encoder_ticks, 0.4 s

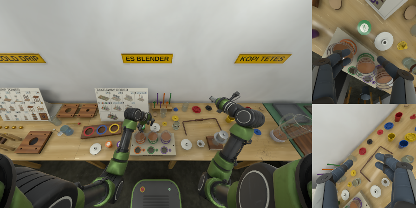R joints 29 3 139 43 -86 109, 526 -365 364, 63 -25 -73, -60 -76 -25, 52, tips 0 -35 145, 12 34 146, -12 34 146. L joints -14 3 110 26 -82 140, 494 68 138, 0 1 -100, 53 -84 -1, 62, tips 0 40 146, 12 -40 147, -12 -39 147. Torso joints 676. Base. Head 0 52. Camera 108 -1 896, 62 0 -78, 0 -100 0
2373,2078,3631,2533,1070,3292,52,0,-35,145,12,34,146,-12,34,146,1887,2080,3297,2345,1110,3640,62,0,40,146,12,-40,147,-12,-39,147,676,0,0,2048,2047,2635

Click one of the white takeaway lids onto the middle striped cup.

2374,2077,3633,2535,1069,3292,52,0,-34,145,12,34,147,-12,34,147,1845,2220,3045,2425,1141,3461,54,0,36,146,12,-36,147,-12,-35,147,676,0,0,2048,2047,2635
